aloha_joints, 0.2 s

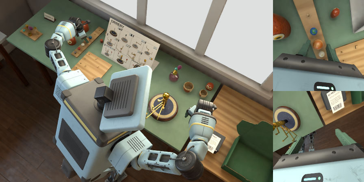R joints -3 133 31 106 127 -79 33, 447 -339 301, -1 0 -100, 0 -100 0, 110. L joints 87 84 -78 59 -75 67 -46, 419 723 58, 22 -7 -97, -29 -96 0, 53. Torso joints 436. Base. Camera -150 -503 1635, 32 35 -88, 76 -65 2
[1.524, 1.460, -1.360, 1.021, -1.311, 1.176, -0.805, 0.49, -0.047, 2.318, 0.540, 1.845, 2.211, -1.379, 0.578, 1.00, 0.436, 0.000, 0.000, 0.000]

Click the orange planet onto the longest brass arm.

[1.492, 1.447, -1.370, 1.004, -1.288, 1.138, -0.822, 0.49, -0.046, 2.318, 0.540, 1.845, 2.210, -1.380, 0.578, 1.00, 0.436, 0.000, 0.000, 0.000]
